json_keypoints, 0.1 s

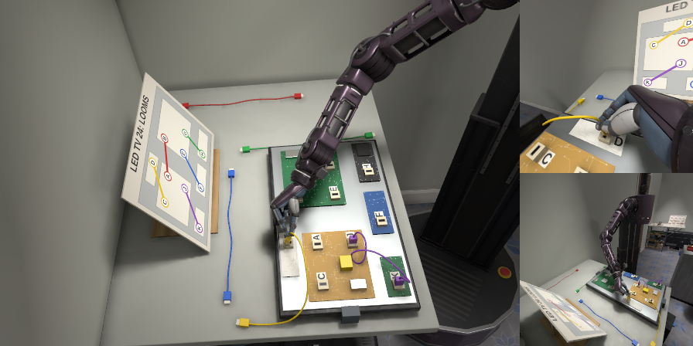R 537 -377 102, 59 50 -64, 65 -76 0, 0, tips 13 32 105, 14 44 106, 5 38 53, -8 36 47, -18 35 43. Base. Camera 1019 -71 1040, -50 -38 -78, -55 83 -6
{"arm": {"points": [466.4, -436.6, 178.9, 530.1, -369.5, 101.9, 543.1, -384.7, 101.9], "thumb": [13.4, 31.7, 105.3], "index": [14.3, 43.6, 105.7], "middle": [5.2, 38.1, 52.9], "ring": [-8.1, 35.9, 46.9], "little": [-18.3, 34.7, 43.1]}, "base": [0.0, 0.0, 0.000]}

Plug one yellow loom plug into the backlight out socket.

{"arm": {"points": [459.6, -428.5, 179.6, 530.5, -368.8, 102.6, 541.6, -385.4, 102.6], "thumb": [13.5, 44.7, 100.8], "index": [16.0, 31.6, 101.2], "middle": [5.2, 38.2, 52.8], "ring": [-8.2, 35.7, 47.0], "little": [-18.0, 34.7, 43.1]}}
